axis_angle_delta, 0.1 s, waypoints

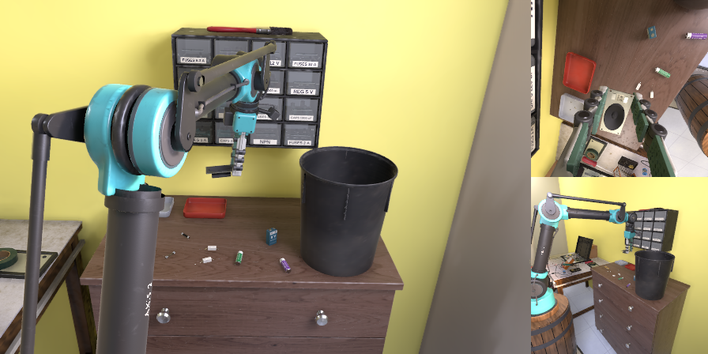R 846 -261 235, 15 11 -98, -99 -1 -16, 36. Camera -183 -174 680, 90 -14 -42, -14 -99 4

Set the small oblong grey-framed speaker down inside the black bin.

position: -3.3 -10.4 6.7; rotation: -0.55 0.51 0.66 5.2; gripper: 0.0
